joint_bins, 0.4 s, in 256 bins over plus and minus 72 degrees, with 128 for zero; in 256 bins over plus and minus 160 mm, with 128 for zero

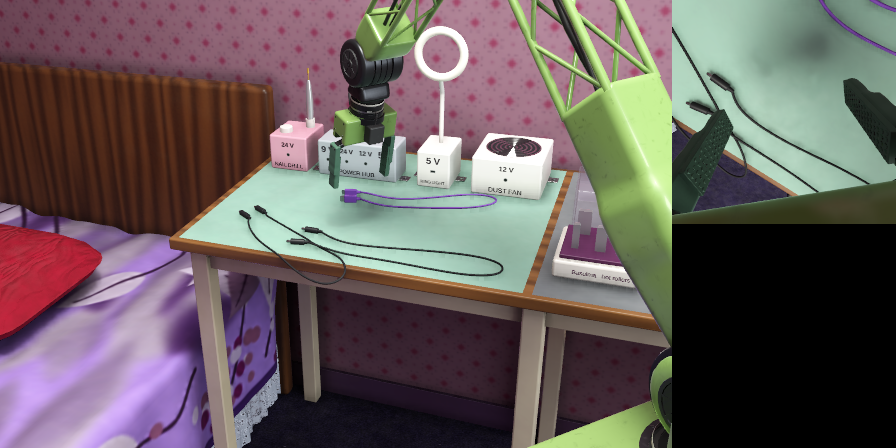R joints -5 35 103 1 31 0, 882 71 115, 19 2 -98, 7 -100 -1, 104. Torso joints 547. Camera -455 729 737, 82 -37 -44, -42 -90 -3

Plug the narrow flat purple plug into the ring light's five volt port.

134 129 131 138 110 107 255 128
